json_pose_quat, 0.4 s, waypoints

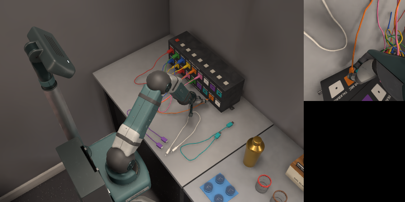R 666 202 54, 84 -29 -46, -2 83 -56, 3, tips 16 35 124, 16 59 126, 7 45 62. Base. Camera -115 -640 1497, 29 55 -78, 84 -54 -6
{"arm": {"position": [0.666, 0.202, 0.054], "rotation": [0.454, -0.149, 0.841, -0.255], "gripper": 0.003, "thumb": [0.016, 0.035, 0.124], "index": [0.016, 0.059, 0.126], "middle": [0.007, 0.045, 0.062]}, "base": [0.000, 0.000, 0.000]}

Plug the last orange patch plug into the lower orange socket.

{"arm": {"position": [0.674, 0.203, 0.055], "rotation": [0.454, -0.149, 0.841, -0.254], "gripper": 0.000, "thumb": [0.018, 0.049, 0.120], "index": [0.018, 0.045, 0.121], "middle": [0.007, 0.045, 0.063]}}
